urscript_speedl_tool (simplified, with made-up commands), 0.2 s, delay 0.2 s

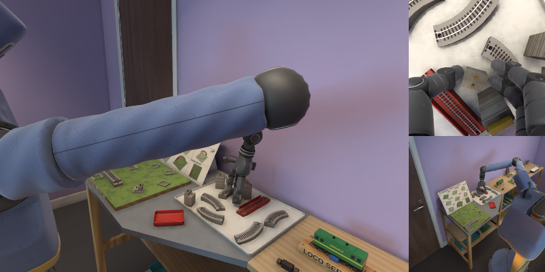R 135 522 909, -21 98 6, 0 -6 100, 43, tips 0 -34 177, 15 32 178, -15 32 179. Camera 566, 1 29 96, 100 -2 0

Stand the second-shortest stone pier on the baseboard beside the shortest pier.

speedl(in_tool([0.004, 0.000, -0.006, 0.00, 0.00, 0.00]), a=5)
rq_move(201)
set_thumb([0.000, -0.004, -0.005])
set_index([0.000, 0.005, -0.005])
set_middle([0.000, 0.002, -0.004])
